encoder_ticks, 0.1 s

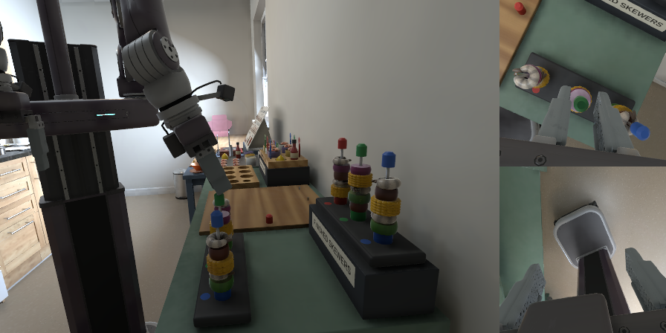R joints -17 7 35 123 0 16 32, 310 -115 230, 0 0 -100, -26 -97 0, 94. L joints -11 48 12 92 -43 35 -57, 510 189 183, 10 38 -92, 97 -26 0, 28. Torso joints 888. Base. Camera 921 -23 317, -81 55 -23, 57 82 -4
1858,2126,2441,3442,2048,2231,2408,94,1919,2589,2182,3090,1556,2451,1404,28,888,0,0,2048

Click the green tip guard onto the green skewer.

1858,2126,2440,3442,2048,2231,2407,94,1928,2589,2179,3088,1558,2453,1392,28,888,0,0,2048
